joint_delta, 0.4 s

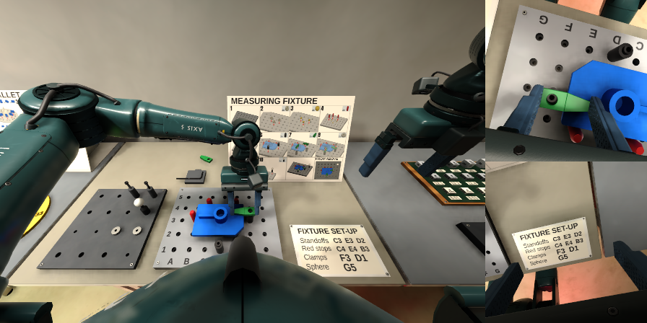R joints 111 75 -86 125 -71 106 -127, 332 -306 243, 0 0 -100, 0 -100 0, 110. L joints 96 13 -105 97 -64 79 78, 336 -5 80, -37 -1 -93, -2 100 0, 55. Torso joints 396. Base. Head 0 44. Camera 111 0 478, 72 0 -69, 0 -100 0

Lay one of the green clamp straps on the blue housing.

R500500500500500500500500 L495498496496494496498490 B500500500
